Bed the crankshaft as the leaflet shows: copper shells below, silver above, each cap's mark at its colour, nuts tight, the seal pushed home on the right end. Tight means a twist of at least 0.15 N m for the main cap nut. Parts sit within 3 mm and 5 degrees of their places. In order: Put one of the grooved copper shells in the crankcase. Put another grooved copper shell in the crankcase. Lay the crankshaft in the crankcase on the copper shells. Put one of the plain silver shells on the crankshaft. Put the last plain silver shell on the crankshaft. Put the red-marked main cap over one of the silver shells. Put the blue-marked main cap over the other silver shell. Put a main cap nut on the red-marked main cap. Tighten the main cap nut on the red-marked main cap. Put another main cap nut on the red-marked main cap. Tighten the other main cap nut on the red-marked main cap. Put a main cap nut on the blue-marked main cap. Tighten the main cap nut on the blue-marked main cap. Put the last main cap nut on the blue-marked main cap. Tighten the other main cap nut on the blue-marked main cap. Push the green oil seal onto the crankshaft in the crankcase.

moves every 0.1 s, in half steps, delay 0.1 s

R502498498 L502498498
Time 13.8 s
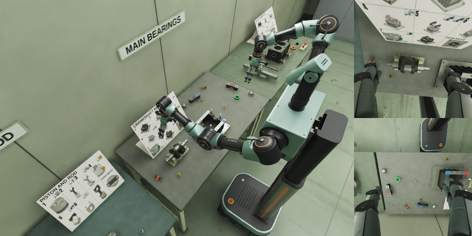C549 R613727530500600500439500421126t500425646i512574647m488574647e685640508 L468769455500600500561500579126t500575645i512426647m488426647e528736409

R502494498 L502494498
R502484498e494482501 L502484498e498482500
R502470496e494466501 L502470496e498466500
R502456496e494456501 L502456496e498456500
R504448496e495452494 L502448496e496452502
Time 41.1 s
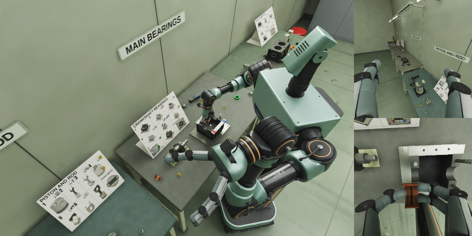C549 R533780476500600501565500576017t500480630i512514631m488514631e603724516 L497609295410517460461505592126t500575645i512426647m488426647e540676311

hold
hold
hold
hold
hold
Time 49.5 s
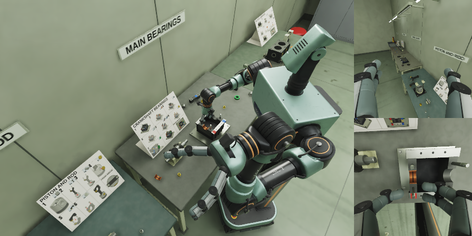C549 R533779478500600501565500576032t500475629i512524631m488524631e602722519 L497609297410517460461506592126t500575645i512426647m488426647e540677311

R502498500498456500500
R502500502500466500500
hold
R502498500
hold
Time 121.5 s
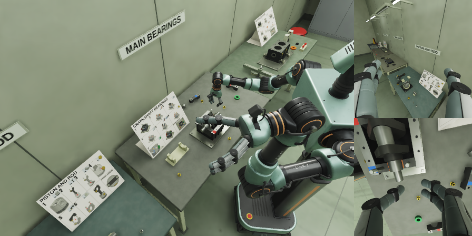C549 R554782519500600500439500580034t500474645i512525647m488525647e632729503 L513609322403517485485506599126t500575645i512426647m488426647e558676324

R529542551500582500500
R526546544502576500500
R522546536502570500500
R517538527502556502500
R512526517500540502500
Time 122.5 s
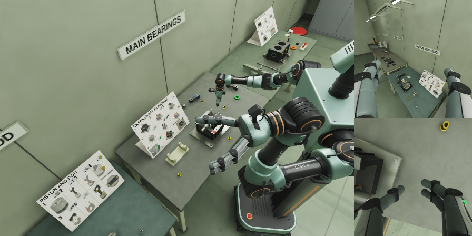C549 R562798535500600500527500596034t500474645i512525647m488525647e636726507 L513609322403517484485506599126t500575645i512426647m488426647e558676324

hold
hold
R502496496
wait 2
R502498498
hold
B502498501
B509492505
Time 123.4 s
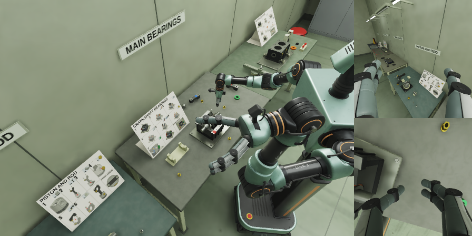C549 R562798535500600500527500596034t500474645i512525647m488525647e636726507 L513609322403517484485506599126t500575645i512426647m488426647e558676324

B520484510
R496502504500500500500 B530476515
B537470518
B543465521
B548461524
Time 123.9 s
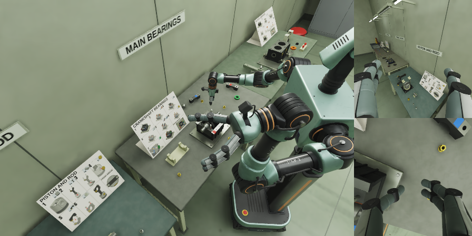C549 R546797541500600500522500597034t500474645i512525647m488525647e620727516 L506609325403517481481505598126t500575645i512426647m488426647e550677330

B549461525
B547462524
B545464523
B539468520
B531475515
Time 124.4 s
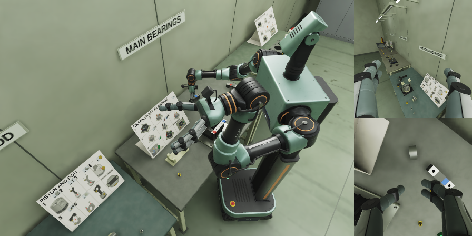C549 R508798554500600500514500599034t500474645i512525647m488525647e586726536 L488609336406517472472506596126t500575645i512426647m488426647e533676343

B523482511
B513490507
hold
hold
hold
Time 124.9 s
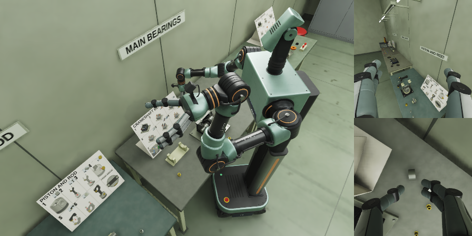C549 R493798558500600500510500600034t500474645i512525647m488525647e571726543 L480609339407517468469506595126t500575645i512426647m488426647e525676347

hold
hold
hold
hold
hold
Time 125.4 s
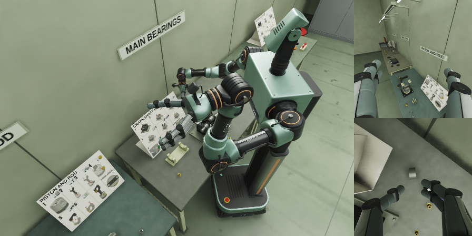C549 R493798557500600500510500600034t500474645i512525647m488525647e571726542 L480609339407517468469506595126t500575645i512426647m488426647e525676348

hold
hold
R506538501
R506576503
R504558500
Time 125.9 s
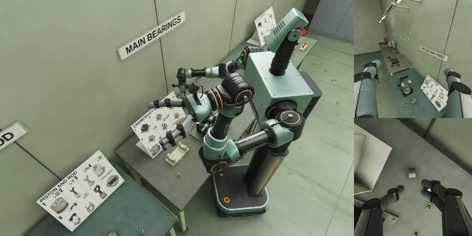C549 R494801557500600500510500600034t500474645i512525647m488525647e570727541 L481608338407516468469506595126t500575645i512426647m488426647e525676348

hold
hold
R506496499 L508498497
hold
hold
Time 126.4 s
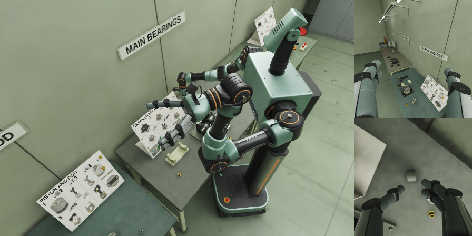C549 R494808558500600500510500600034t500474645i512525647m488525647e569729538 L481609339407517468469506595126t500575645i512426647m488426647e525676348

R496512498490496503500
R490528497482492502500
R490536497484494502500
R494536497490496501500
R500532496494498501500
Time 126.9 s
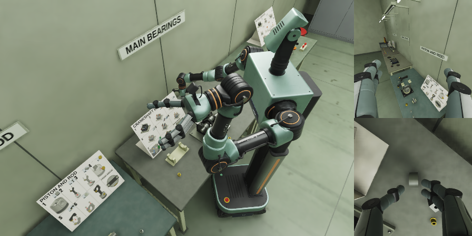C549 R493814557499600491506510599034t500474645i512525647m488525647e563728536 L481609339407517468469506595126t500575645i512426647m488426647e525677348

R502524498
R504518498
R502514498
hold
hold
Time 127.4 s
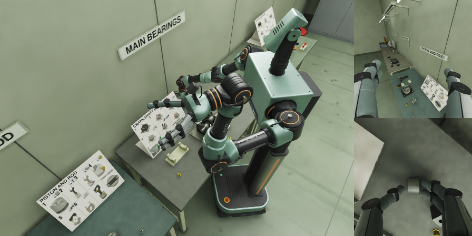C549 R492821557499599488505512599034t500474645i512525647m488525647e556726533 L481609339407517468469506595126t500575645i512426647m488426647e525676348

hold
R504498500
Rt500503500i500496500m500495500
Rt500504500i500495500m500494500
Rt500504500i500495500
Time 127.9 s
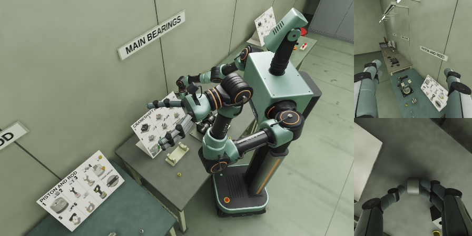C549 R492822557499599488505512599031t500475645i512523647m488523647e556726533 L481609339407517468469506595126t500575645i512426647m488426647e525676348

Rt500504500i500495500m500494500
Rt500504500i500495500m500494500
Rt500504500i500495500m500494500
Rt500501500i500499500m500498499
Rt500504498i500497498m500497498
Rt500508497i500495498m500494497
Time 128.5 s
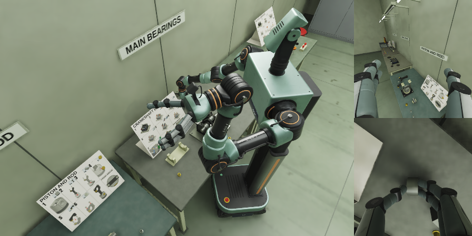C549 R492821557499599488505512599021t500479646i512518647m488516647e556726533 L481609339407517468469506595126t500575645i512426647m488426647e525676348

Rt500509497i500494498
Rm500494498
Ri500494498
hold
Rm500494498
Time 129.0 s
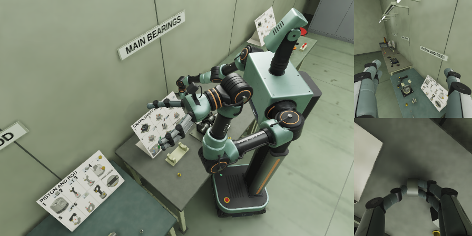C549 R492822557499599488505512599019t500480645i512517646m488516646e556726533 L481609339407517468469506595126t500575645i512426647m488426647e525676348

hold
hold
hold
R504490498
R504482498t500507498i500493498
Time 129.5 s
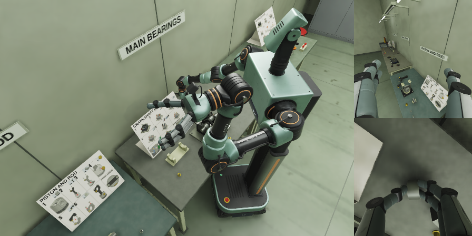C549 R492821557499599488505512599017t500481645i512517646m488513646e556726533 L481609339407517468469506595126t500575645i512426647m488426647e525676348

R506476495i500492498m500498500
R507468491
R514452479496508500500t500507498i500490497m500499500
R523436466494514501500
R532424455492516501500
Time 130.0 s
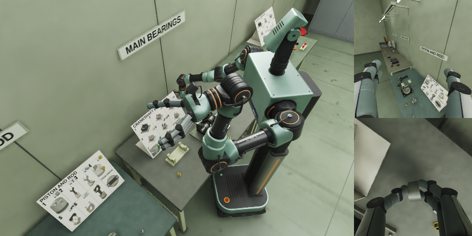C549 R493814555499599487507513599016t500482645i512518647m488512646e565728536 L481609339407517468469506595126t500575645i512426647m488426647e525676348

R535416448490518503500
R535410444490520503500
R535408442490522501500
R524408441488522501500
R508406439488522501500
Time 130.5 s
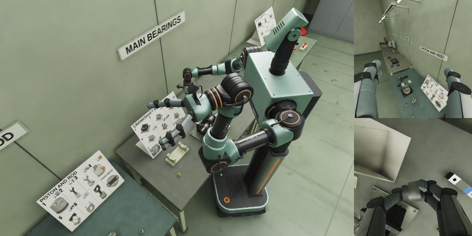C549 R502792541494598481524520595015t500482645i512518647m488512646e584723550 L481609339407517468469506595126t500575645i512426647m488426647e525677348

R489418431488522503500
R472438418488522503500
R463462405490522503500
R460484399490520505500
R460498395490520505500
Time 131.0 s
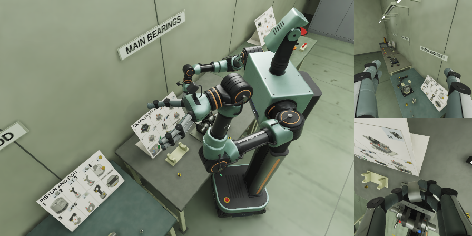C549 R498774520487596474542529586015t500482645i512518647m488512646e584723550 L481609339407517468469506595126t500575645i512426647m488426647e525677348

R460504395490520505500
R460506397492520505500
R463506405492520505500
R470506420495518507500 L504498500
R478504438496514504500
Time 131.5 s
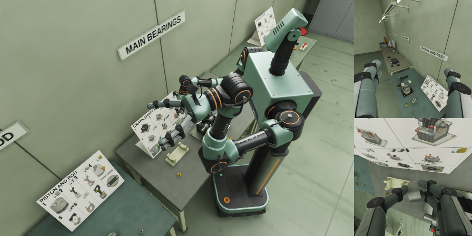C549 R486775493478593470556538574015t500482645i512518647m488512646e576740520 L481609338407517468469506595126t500575645i512426647m488426647e525676348

R486502459496508502500
R494500482
R500498498500500502500
hold
hold
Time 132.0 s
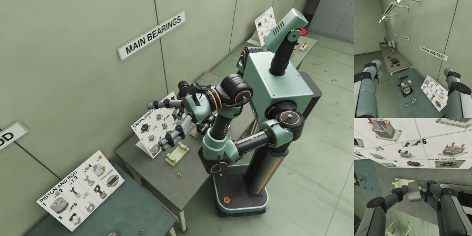C549 R482776483473591469560541569015t500482645i512518647m488512646e574743509 L481609338407517468469506595126t500575645i512426647m488426647e525676348

Ri500489496m500500501
hold
R502500502
Rm500498499
hold
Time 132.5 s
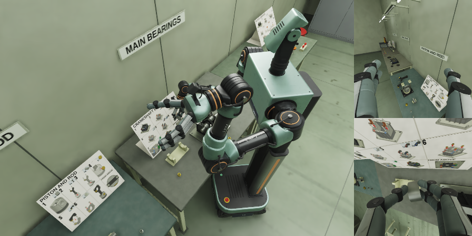C549 R482776483473591469560541569016t500482645i512517647m488513647e575743509 L481609338407517468469506595126t500575645i512426647m488426647e525676348

hold
B498500500
B491498500
B479496499
B467494499
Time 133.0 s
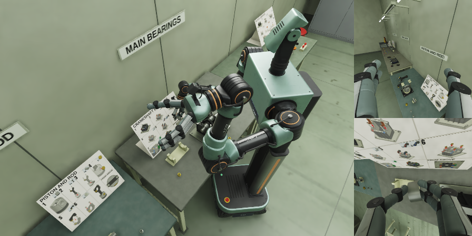C549 R483776484473591469560540569015t500482645i512517646m488512646e576743509 L481609338407517468469506595126t500575645i512426647m488426647e526676348

B458492499
B449490499
R506496503 B441489499
B438489499
B436489498
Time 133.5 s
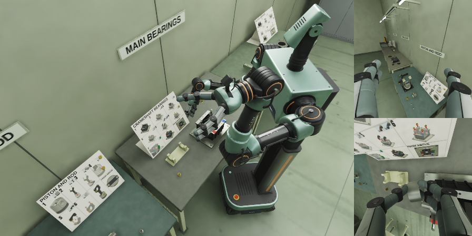C549 R508776491473591470560541569015t500482645i512517646m488512646e601743516 L506608345406516469469506595126t500575645i512426647m488426647e550676355

B437489498
B439489499
Rt500507497m500500501 B443489499
B450491499
B459492499
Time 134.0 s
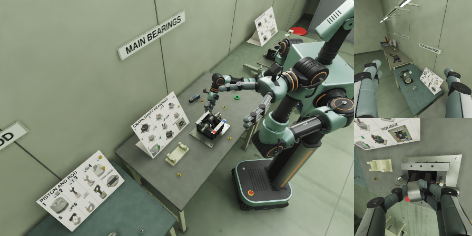C549 R541776499473591470560541569016t500482645i512517646m488513646e633743524 L538609354406517469470506595126t500575645i512426647m488426647e582677363

Rm500498499 B469494499
B480497499
B491499500
hold
hold
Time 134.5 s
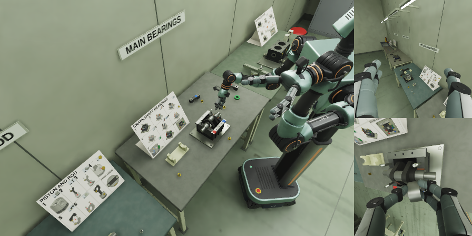C549 R556776504472591470560541569015t500482644i512517646m488512647e648743527 L554608359406516469470506595126t500575645i512426647m488426647e597677367

hold
hold
hold
hold
hold
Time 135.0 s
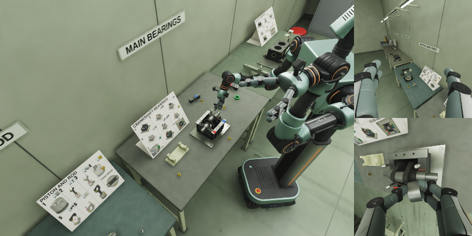C549 R555776503473591470560541569015t500482644i512517646m488512647e648743528 L552609358406517469470506595126t500575645i512426647m488426647e597676367

hold
hold
R500506502504504504500
R500516504507510509500
R500524504511516515500
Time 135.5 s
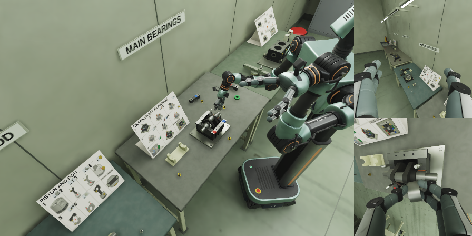C549 R555777503472591471561540568015t500482644i512517646m488512647e649743527 L552609358406517469470506595126t500575645i512426647m488426647e597677367

R498530504516518517500
R498532504516516517500
R496532504513514513500
R498530504507510507500
R500526502502504504500 L502498502
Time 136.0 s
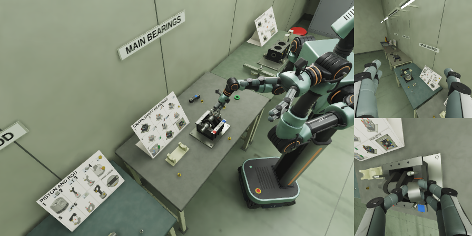C549 R554785505457589487565541564015t500482644i512517646m488512647e657746518 L553609358406517469470506595126t500575645i512426647m488426647e597676367

R502520502
R502510502
R502506500
R502506500t500507498i500488496m500502501
hold
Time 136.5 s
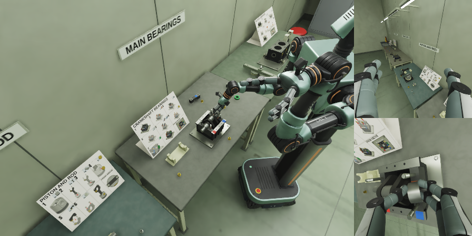C549 R553790505455589489565541564014t500482644i512517646m488510645e659746517 L553609358406517469470506595126t500575645i512426647m488426647e597676367

hold
hold
hold
R502498500
hold
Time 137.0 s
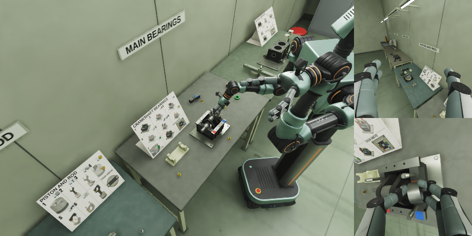C549 R553790505455589489565541564014t500482645i512517646m488509645e659746517 L553609358406517469470506595126t500575645i512426647m488426647e597676367

hold
R502500502
R502498502
hold
hold
hold
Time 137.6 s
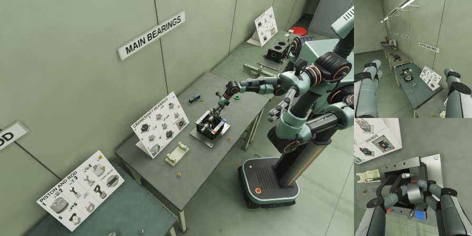C549 R553789505455589489565541564014t500482645i512517646m488510646e659746517 L553609358406517469470506595126t500575645i512426647m488426647e597676367

Ri500489496m500503501
Rt500504499i500495498m500502501
Rt500499500i500501500m500501500
Rt500498500i500502500m500502500
Rt500497500i500502500m500503500
R502498500t500496500i500503500m500505501
Ri500503500m500506501
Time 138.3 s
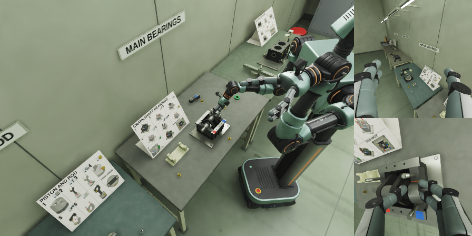C549 R553789505455589489565541564019t500479645i512520647m488511645e659746517 L553609358406517469470506595126t500575645i512426647m488426647e597676367

Rt500499500m500506501
Rt500501500m500506501
Rm500506501
hold
R502496502m500506502
R504492504
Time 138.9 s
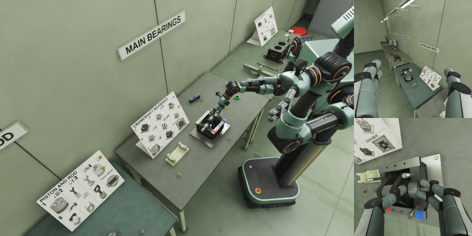C549 R553789505455589489565541564023t500478645i512522647m488514645e659746517 L553609358406517469470506595126t500575645i512426647m488426647e597676367

R507480505502500496500
R506468503503500488500t500499500m500505500
R502464498506502475500m500503500
R497462490508504463500
R497466488510504459500t500499500m500501500
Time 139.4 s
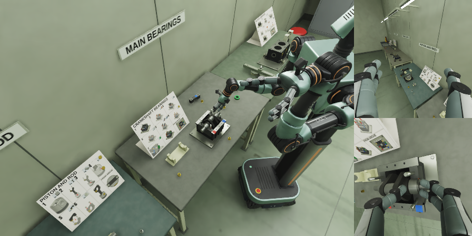C549 R555784506464593491569533564027t500478645i512522647m488521646e653745516 L553609358406517469470506595126t500575645i512426647m488426647e597676367

R497466488510504459500
R499472490508504463500
R501478494505502473500
R504484498504502483500
R504492500
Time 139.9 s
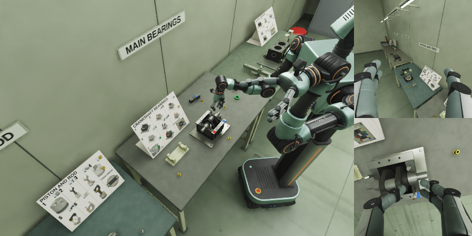C549 R554776503497600499578503563028t500477645i512522647m488522646e633739508 L552609358406517469470506595126t500575645i512426647m488426647e597676367

hold
hold
hold
hold
R512504525500488500500t500494500i500505500m500506500
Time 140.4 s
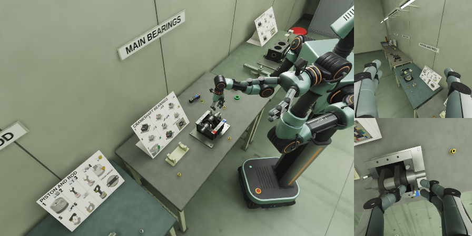C549 R554776503500600500578500563028t500477645i512522647m488522646e631739507 L553609358406517469470506595126t500575645i512426647m488426647e597676367

R527508552500474500500t500486500i500514500m500514500
R540512579498462500500t500479500i500521500m500521500
R547514594498454500500t500475500i500525500m500525500
R552518601500450500500t500477500i500527500m500527500
R552522603500450500500t500476501i500523500m500525500
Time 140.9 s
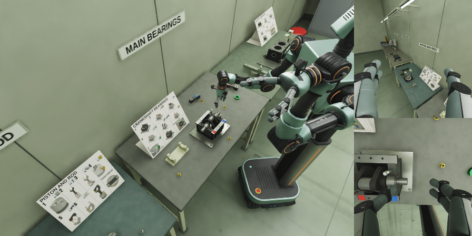C549 R563779520500600500555500583078t500452646i512547647m488547647e639741522 L553609358406517469470506595126t500575645i512426647m488426647e597676367

R550526602500450500500t500485500i500518499m500518499
R550526600500448500500t500490500
R550526598500450500500t500494499
R550528598500450500500m500501500
R550528598498450500500t500499500
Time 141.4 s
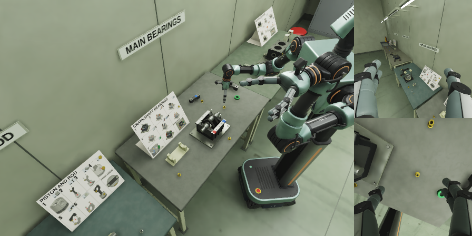C549 R576786547500600500511500599121t500430646i512569647m488569646e654734552 L553609358406517469470506595126t500575645i512426647m488426647e597676367

R552528597498450500500
R550528598500450500500
R550528598500448500500
R549526596500450502500
R549526596500450502500
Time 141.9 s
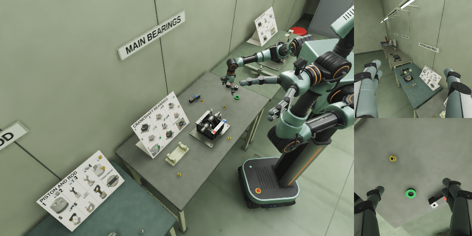C549 R589795574501600499463501593122t500430646i512569647m488569647e665717574 L553609358406517469470506595126t500575645i512426647m488426647e597676367

R552528599500448500500
R549528594500450500500
R549526590500452500500
R544522582502456502500
R534516563502466502500
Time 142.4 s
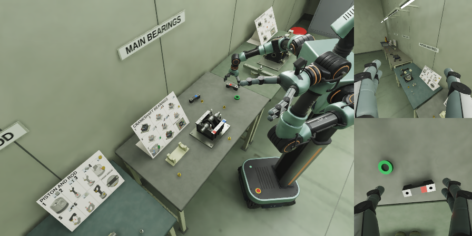C549 R602803600501600499426501567122t500430646i512569647m488569647e669706581 L553609358406517469470506595126t500575645i512426647m488426647e597676367

R527512546500474500500
R514506523500486500500
hold
R502496498
hold
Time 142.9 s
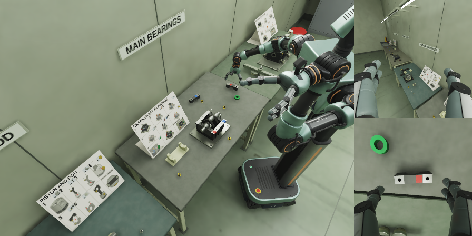C549 R606805609500600499416501555122t500430646i512569647m488569647e669705582 L553609358406517469470506595126t500575645i512426647m488426647e597676367

hold
hold
hold
R502496496
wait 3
R502518498
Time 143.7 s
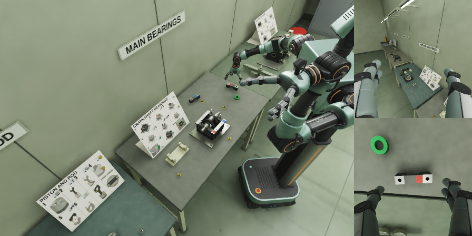C549 R606805608500600499416501555122t500430646i512569647m488569647e669705582 L553609358406517469470506595126t500575645i512426647m488426647e597676367

R500538498502500500500
R500546496
R500542498
R500536498
R502528496
